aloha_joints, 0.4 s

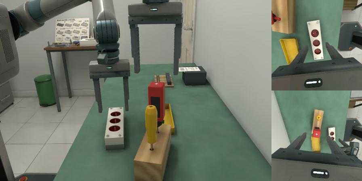R joints 121 27 -123 72 -59 84 -43, 714 -240 269, 0 0 -100, -98 21 0, 94. L joints 112 -6 -121 85 118 -61 174, 568 -123 98, 0 0 -100, -99 -10 0, 80. Torso joints 647. Base. Camera 697 -825 443, -6 93 -37, 100 5 -4
[1.963, -0.105, -2.119, 1.489, 2.063, -1.065, 3.029, 0.62, 2.114, 0.469, -2.141, 1.252, -1.022, 1.461, -0.745, 0.73, 0.647, 0.000, 0.000, 0.000]

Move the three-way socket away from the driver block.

[1.945, -0.110, -2.130, 1.485, 2.050, -1.052, 3.033, 0.62, 2.115, 0.468, -2.141, 1.253, -1.021, 1.462, -0.744, 0.73, 0.646, 0.000, 0.000, 0.000]
